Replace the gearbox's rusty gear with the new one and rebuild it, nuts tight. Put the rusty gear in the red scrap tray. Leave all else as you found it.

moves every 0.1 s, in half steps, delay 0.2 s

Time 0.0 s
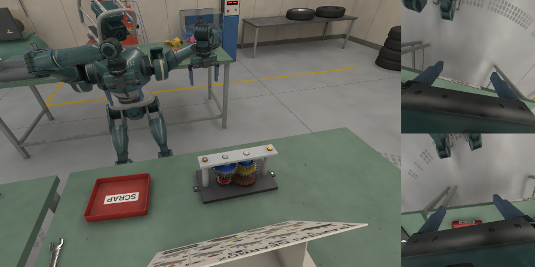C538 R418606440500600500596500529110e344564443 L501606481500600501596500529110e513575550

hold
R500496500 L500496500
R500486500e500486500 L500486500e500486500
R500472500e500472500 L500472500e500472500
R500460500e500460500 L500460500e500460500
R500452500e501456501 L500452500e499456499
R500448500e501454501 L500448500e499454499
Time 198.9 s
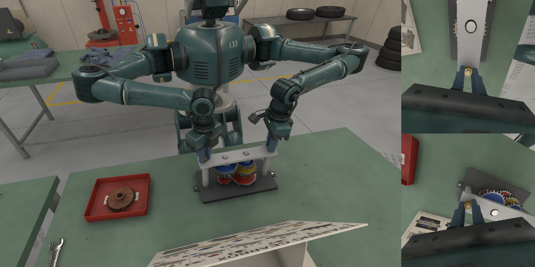C538 R499622370500600500574500567016e425556378 L557623381500600500501500600016e620561421

R500500498498610502500 L500500500498610500500
R498500498498610502500e502490500 L500500502498610500500e500498502
R498500498500610500500 L500500502498610500500
R498500498500610500500 L500500502498610500500
R498500500500610502500 L500500502500610500500e500500500
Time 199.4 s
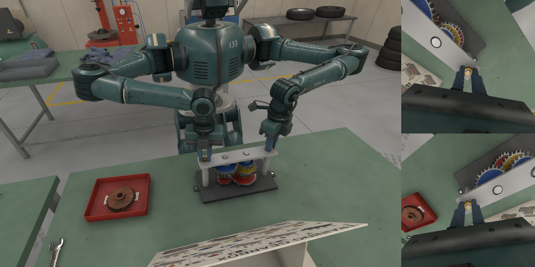C538 R499622370500600500599500483016e426555378 L557623381500600500580500560016e620561420

R498500500500612502500 L502500502500612500500
R498500500500610502500e504486501 L502500502498610500500
R498500500500610502500 L502500502498608500500
R498498500500610502500 L502500502498610500500
R498498500500610502500 L502498502500610500500e500500500
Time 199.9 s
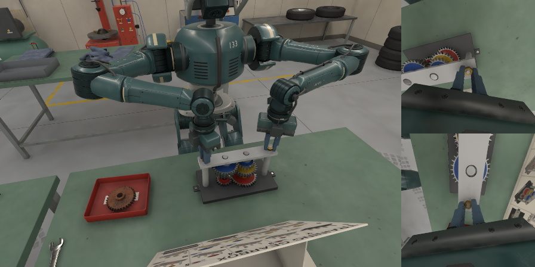C538 R499623370501600500530500404016e426553378 L557623381500600500590500456016e620562421

R498498500500610502500 L502498500498612500500
R498498502500610502500 L502498500498610500500
R498498502500612502500 L502498500498612500500e498494500
R498498502500610502500e502486502 L502498500498610500500
R498498502500610502500 L502498500496610499500
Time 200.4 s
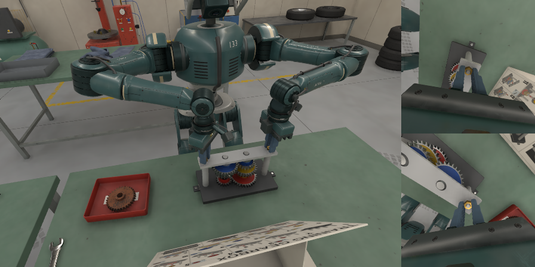C538 R499623369501600500444500417016e426552378 L557623381499600500521500402016e620563421

R498498502500598502500 L502498500496598499500
R498498502500580500500 L502498500498580500500
R498498502500556500500 L502498500498556500500
R498498502500532500500 L502498498498530500500
R500498502502522502500 L502498498498520500500
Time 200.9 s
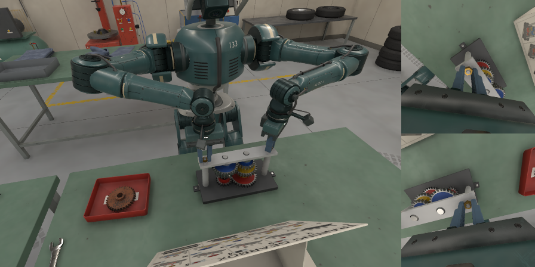C538 R499623369501600500400501498016e426550379 L557623382500600501433500426016e620563420

R500498502502524502500 L502498498498524500500
R500498502500530500500 L502498498498532500500
R500498502500536500500e500490502 L502498498498536500500
R500498502500538500500 L502498498498536500500
R500498502500536500500 L502498500498536500500
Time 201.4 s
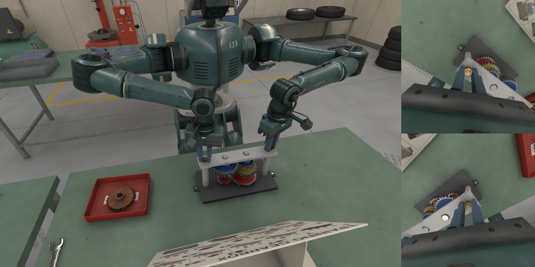C538 R499623369500600500402500520016e427550379 L557623382500600500418500442016e620563420

R500498502500530500500 L502498500498530500500
R500498500500522500500 L500498500500522500500
R498498500500514500500 L500498500500514500500
hold
hold
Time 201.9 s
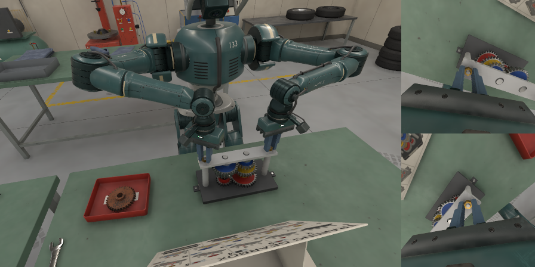C538 R499623370500600500411500545017e427549379 L557623381500600500406500466017e620563421

R498498500500502500515 L502498500500502500515
hold
hold
hold
R502498500 L500498500
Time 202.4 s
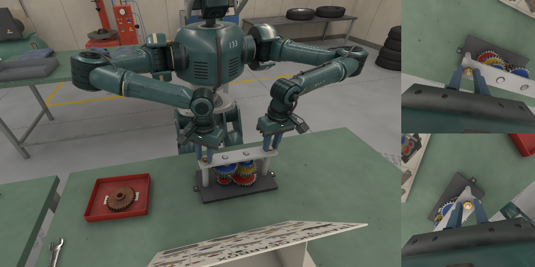C538 R499622369500600500412500547031e427549379 L557623381500600500405500468031e620563421

R502490500 L500490500
R500476502 L500476502e502482502
R491454502 L505454505e505472507
R480436506500500500528 L515436514500500500528e511464517
R456436513 L536436531e530470539
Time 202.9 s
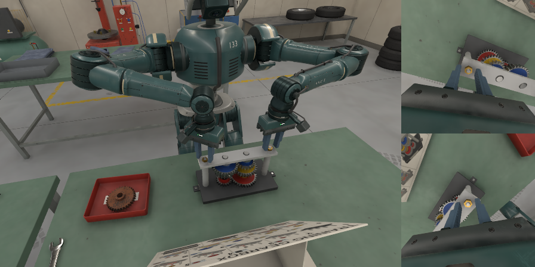C538 R499619370500600500412500547032e425546380 L557619382500600500405500468032e621560421

R430448519 L558446545
R413460524 L569456556
R410468527 L571466559
R415474524 L570472554
R423478522 L563478551
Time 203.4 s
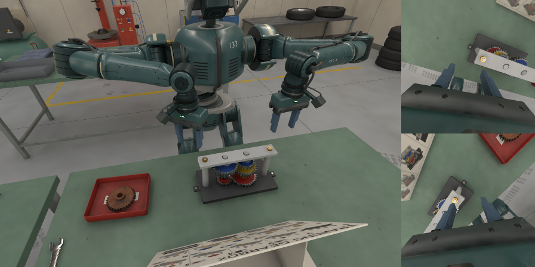C538 R485606373501600500412501548060e412543388 L568606391500600500405500468060e629556433

R445484517e456506541 L543484536
R467490509 L526490522
R485496503 L515496507
hold
L500500500
